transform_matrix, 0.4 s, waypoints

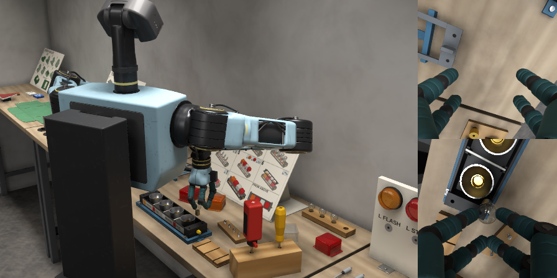R 297 -79 963, 0 -1 -100, 100 3 0, 18, tips 18 -17 130, 19 17 130, -19 6 127, -19 -6 127. L 511 324 965, 0 0 -100, -100 4 0, 66, tips 19 41 130, 19 -42 131, -19 -41 131, -19 41 131. Base. Camera -893 -786 1666, 82 47 -33, 49 -87 -1
right matrix: -0.033 0.999 0.002 0.297 0.999 0.033 -0.008 -0.079 -0.008 0.001 -1.000 0.963; gripper: 0.018; thumb: 0.018 -0.017 0.130; index: 0.019 0.017 0.130; middle: -0.019 0.006 0.127; ring: -0.019 -0.006 0.127
left matrix: -0.041 -0.999 -0.001 0.511 -0.999 0.041 0.001 0.324 -0.001 0.001 -1.000 0.965; gripper: 0.066; thumb: 0.019 0.041 0.130; index: 0.019 -0.042 0.131; middle: -0.019 -0.041 0.131; ring: -0.019 0.041 0.131
base: 0.000 0.000 0.000

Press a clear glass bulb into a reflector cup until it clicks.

right matrix: -0.096 0.995 -0.003 0.283 0.995 0.096 -0.001 -0.050 0.000 -0.003 -1.000 0.956; gripper: 0.003; thumb: 0.019 -0.005 0.125; index: 0.019 -0.002 0.123; middle: -0.019 -0.002 0.123; ring: -0.019 0.002 0.123
left matrix: -0.041 -0.999 0.000 0.511 -0.999 0.041 0.001 0.324 -0.001 0.000 -1.000 0.965; index: 0.019 -0.043 0.130; middle: -0.019 -0.042 0.131; ring: -0.019 0.042 0.131
